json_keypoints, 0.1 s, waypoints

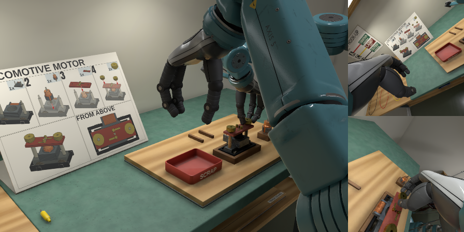R 506 -29 114, 0 0 -100, -23 -97 0, 19, tips 15 30 124, 24 64 126, 6 64 125. L 407 396 282, 0 0 -100, -100 0 0, 42, tips 15 -19 125, 23 -75 126, 6 -76 126. Base. Camera 114 822 472, 57 -74 -36, -79 -61 1
{"right": {"points": [506.0, -28.8, 233.7, 510.4, -10.0, 113.7, 501.4, -48.0, 113.7], "thumb": [15.2, 29.6, 124.3], "index": [24.1, 63.6, 125.6], "middle": [5.9, 63.8, 125.1]}, "left": {"points": [406.6, 396.1, 401.9, 375.8, 396.1, 281.9, 437.4, 396.1, 282.0], "thumb": [14.6, -18.9, 124.6], "index": [23.4, -75.3, 125.8], "middle": [6.3, -75.5, 125.6]}, "base": [0.0, 0.0, 0.000]}

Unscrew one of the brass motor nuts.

{"right": {"points": [506.1, -29.3, 232.9, 501.0, -19.0, 112.9, 510.7, -39.6, 112.9], "thumb": [16.6, 48.6, 118.0], "index": [21.8, 51.0, 121.5], "middle": [6.0, 53.6, 121.1]}, "left": {"points": [406.5, 395.8, 402.0, 375.5, 395.8, 282.0, 437.5, 395.8, 282.0], "thumb": [14.7, -18.5, 124.7], "index": [23.4, -75.5, 125.8], "middle": [6.3, -75.2, 125.8]}, "base": [-0.1, 0.0, 0.000]}
